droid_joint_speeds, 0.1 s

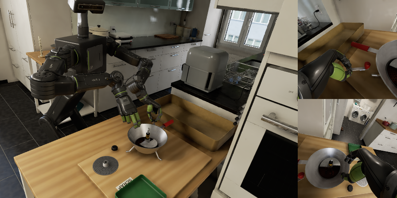R joints 88 63 -93 123 45 -85 115, 495 -284 1001, 23 17 -96, 68 -73 3, 39, tips 15 20 125, 24 74 126, 6 74 125, -10 40 66, -21 39 60. L joints 73 5 -94 87 31 -88 126, 535 -66 902, 21 -27 -94, -84 -55 -3, 11, tips 15 -33 124, 23 -56 124, 7 -63 126, -11 -43 56, -22 -42 51. Torso joints 449. Base. Camera 766 -1016 1527, -25 86 -45, 94 33 10

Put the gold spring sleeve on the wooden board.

[-0.09, -0.33, 0.03, -0.40, -0.19, 0.17, 0.25, 0.59, 0.000, 0.000, 0.000, 0.000, 0.000, 0.000, 0.000, 0.000, 0.000, 0.000, 0.000, 0.000, 0.000, 0.000, 0.000, -0.14, -0.03, -0.12, -0.15, -0.14, 0.15, 0.08, 1.00, 0.000, 0.000, 0.000, 0.000, 0.016, -0.009, 0.000, 0.000, 0.000, 0.000, 0.000, 0.000, 0.000, 0.000, 0.000, -0.002, 0.000, 0.000, 0.00]
